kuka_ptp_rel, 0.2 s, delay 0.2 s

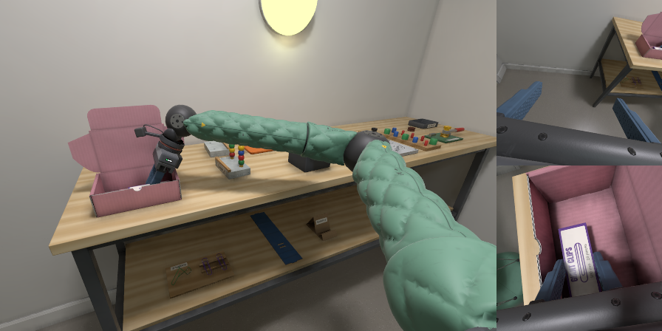R joints 91 49 -83 103 -73 70 -29, 799 -144 42, 8 51 -86, 99 -16 0, 44. L joints -6 66 60 138 -86 91 16, 461 510 235, 77 -26 -58, -32 -95 0, 110. Torso joints 444. Base. Head -33 24. Camera 136 -48 387, 76 -50 -42, -54 -84 0

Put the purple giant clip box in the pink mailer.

R: PTP_REL {A1 1.12, A2 0.04, A3 -1.47, A4 0.07, A5 0.20, A6 -0.64, A7 -0.20}
R: GRIP(54.9)
L: PTP_REL {A1 0.24, A2 0.65, A3 0.06, A4 -0.33, A5 0.38, A6 0.00, A7 0.28}
SET_torso({t1 -5.4})
